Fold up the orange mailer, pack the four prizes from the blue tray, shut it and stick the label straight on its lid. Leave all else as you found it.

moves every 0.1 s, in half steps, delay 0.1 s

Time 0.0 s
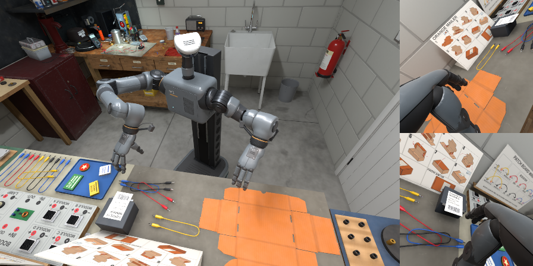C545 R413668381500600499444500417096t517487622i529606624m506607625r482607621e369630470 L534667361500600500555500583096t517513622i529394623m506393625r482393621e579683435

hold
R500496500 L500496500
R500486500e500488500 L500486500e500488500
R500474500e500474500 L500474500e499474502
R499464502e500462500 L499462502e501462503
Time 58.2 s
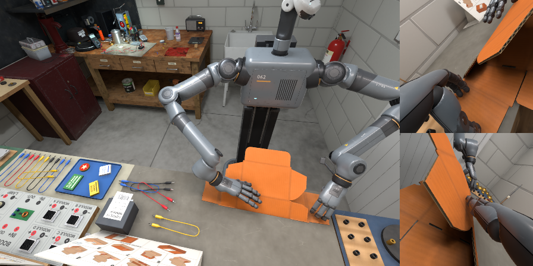C545 R528704352523597491589475463028t559603574i533642596m506653601r478644597e458627434 L614705342499600499565502576065t516496623i527414625m506414624r484414621e696617407

R491540472500504504500t500500501 L503522499t501494501
R495536485498504503500t503499501 Lt501493501
R498532499
R501530505 Lt501492501
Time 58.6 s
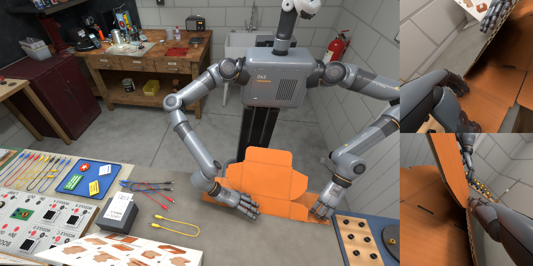C545 R527711345524597490588474460026t553605574i533642596m506653601r478644597e462633430 L614705342499600498565502576065t516496623i527414625m506414625r484414621e696617407

R500532507t505498500i500499501 Lt501491501
R500532507t506498500 L504522498
R499530506t508497500i500499501 Lt502491500
Rt511496501i500499501
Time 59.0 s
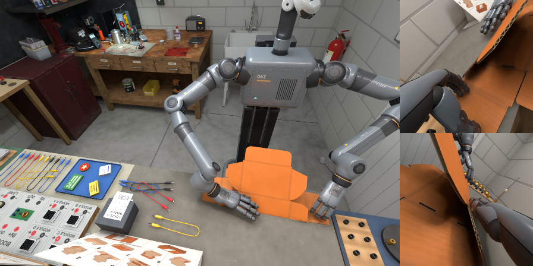C545 R527713345526596490587472460025t549606574i533642597m506653601r478644597e462635430 L614705342499600498565502576065t516495624i527414625m506413625r484414621e696617407

Rt512495501 Lt502490500m500500499
Rt513495501 Lm500501499
Rt514494501 Lt503489500
Rt515494501i500501499
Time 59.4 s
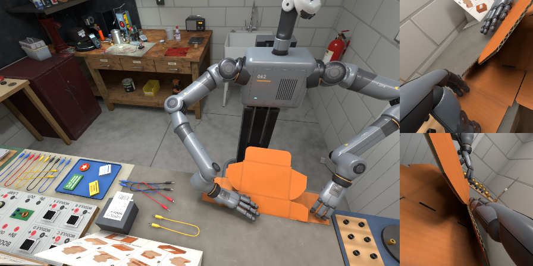C545 R527713345526596490587472459025t550606574i533641598m506653601r478644597e463635430 L614705342499600499565502576064t516495623i527414625m506414624r484414621e696617407

Rt516493500 Lm500500501
hold
Rt517492500i500501499 Lt502488500
Rt515494501
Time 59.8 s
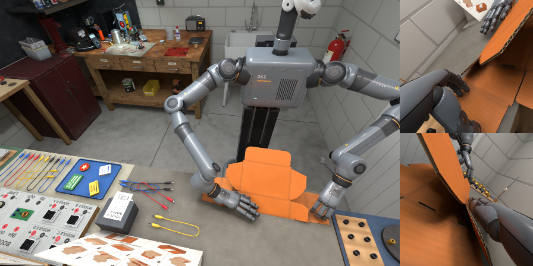C545 R527713345526596490587472459026t552605574i533642597m506653601r478644597e463635430 L614705342499600499565502576064t517494623i527414625m506414624r484414621e696617407

Rt514494501
Rt511495500
R500510507498498508500 Lt503488501m500499500
R497494524498504508500t510495500
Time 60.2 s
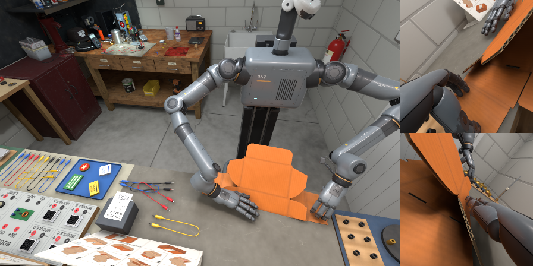C545 R527714346525596491587473459029t559602574i533642596m506653601r478644597e463635430 L614705342499600498565502576063t516494623i527414625m506414625r484414621e696617408

R496476530499506506500t507497500 Lt503487501
R496466507498498503500t502499500 Lt502489500
R497470475499486502500t498501500
R497476454500482500500 Lt501491500m500501500
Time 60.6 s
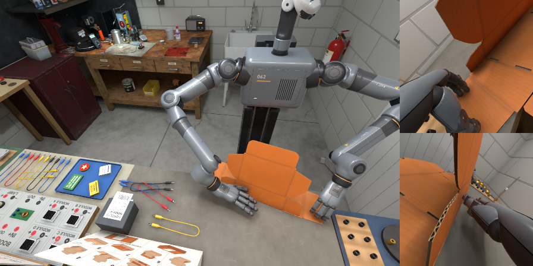C545 R526710350522597489587476458032t566599574i533642596m506653601r478644597e459630434 L614704342499600499565502576060t517490624i527414625m506413625r484414621e696617407

R493482449500482500500t496503500 L505522496t501493500
R481492454499488495500 L504522498
R475500459496494491500t496502500e518516478 Lt501493500
R480504467t494502500 Lt500494500
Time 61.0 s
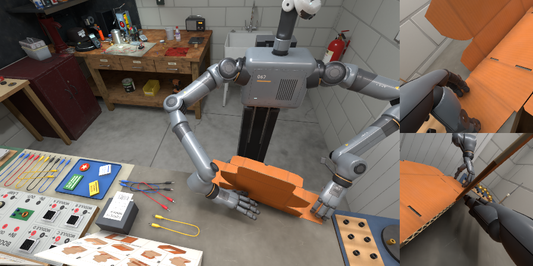C545 R524706341525596491591474469030t563601574i533642596m506653601r478644597e463633427 L614704342499600499565502576059t518490624i527414625m506414625r484414621e696617407

R487504471
R494506475 Lt500495500
R490506473 L504522498
R473502472 Lt500495500
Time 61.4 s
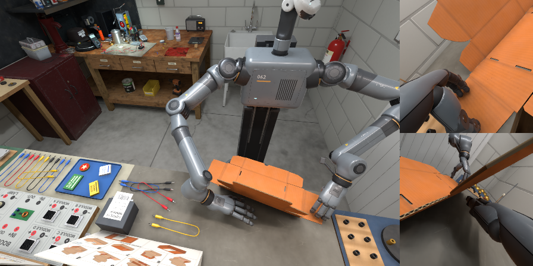C545 R520706336527596490591471470028t558603574i533642596m506653601r478644597e466635424 L614704342499600499565502576060t517491624i527414625m506414625r484414621e696617407

R452498478 L504520498496500502500t500496500
R436496501501508498500 L501506503496504502500
R424494522501516498500e466484545 L497490505498506503500
R419490533499518497500e461478553 L491474506498508503500t500498500
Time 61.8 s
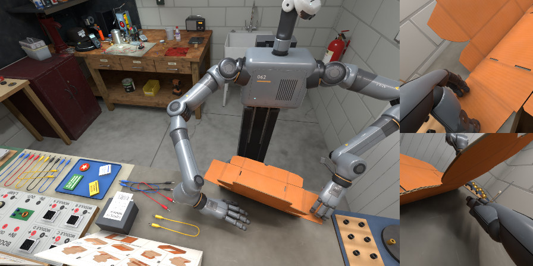C545 R511706333528596490590471468028t557603574i533642596m506653601r478644597e466635424 L614704342499600499566502575059t517490624i527414625m506414625r484414621e696616408

R423486535499518497500e466478552 L484466511496508502500t500503500
R437484527499512497500e476482539 L463476519496506502500t500505500
R449480516499506497500 L441490525497504501500
R454480510499504497500 L428496527499504502500e483534478
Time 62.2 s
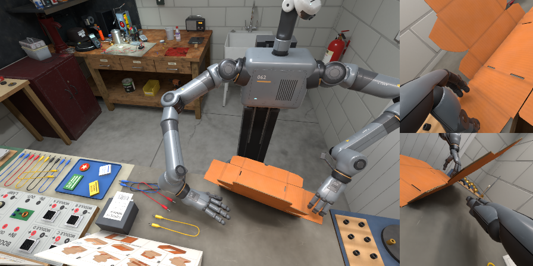C545 R495703339528595486585469457028t557603574i533642596m506653601r478644597e459631434 L609699345497600497570504571059t517490624i527414625m506414625r484414621e696614408

R453480512499504497500 L426496526498504503500e479534476
R454480514499504497500 L427494528
R456476515499504497500 L424498529497502501500
R467464508 L412506526
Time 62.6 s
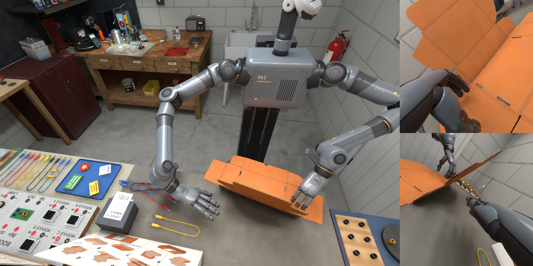C545 R485698342530594484583467455028t557603574i533642596m506653601r478644597e456628438 L594698351496600496571506570061t517492624i527414625m506414625r484414621e692622403

R476454504500500500500 L404516524499502502500
R481450500500498500500 L399518521e431566459
R484456500 L409522520e431556463
R491472499 L445534514e453544485
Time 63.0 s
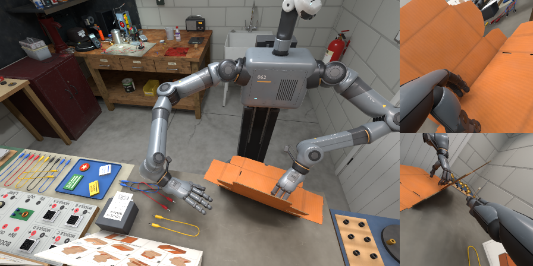C545 R479688343530594483582466455028t557603574i533642596m506653601r478644597e454624441 L573700356495600495572507569061t517492624i527414625m506414625r484414621e680636395

R497490501 L482542506
R503500499500498500500 L503530502500500500500
R503502499 L509528501
hold
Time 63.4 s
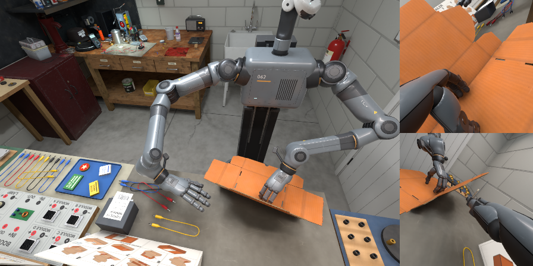C545 R478685344530594483583466456028t557603574i533642596m506653601r478644597e454622441 L566704358495600495572507569062t516492623i527414625m506414625r484414621e673641392

hold
hold
Lt502500501
R501502494
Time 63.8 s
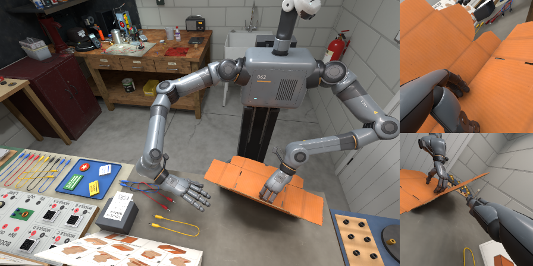C545 R478685344530594484583466456028t557603574i533642596m506653601r478644597e454622441 L565704358496600496572505569062t516493623i527414625m506414625r484414621e673641392

L507526500
Lt503500501
hold
Lt503500501
